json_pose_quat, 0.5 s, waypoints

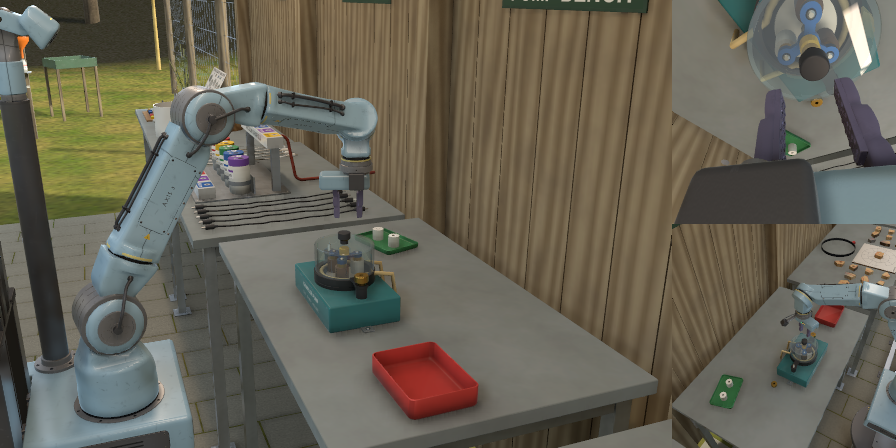R 583 96 219, 0 0 -100, -94 34 0, 36. Base. Camera 91 -1230 671, 30 90 -32, 95 -32 -1
{"arm": {"position": [0.583, 0.096, 0.219], "rotation": [0.003, -0.574, 0.819, 0.001], "gripper": 0.036}, "base": [0.000, 0.000, 0.000]}

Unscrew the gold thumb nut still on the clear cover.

{"arm": {"position": [0.570, 0.003, 0.179], "rotation": [0.003, -0.206, 0.978, 0.000]}}
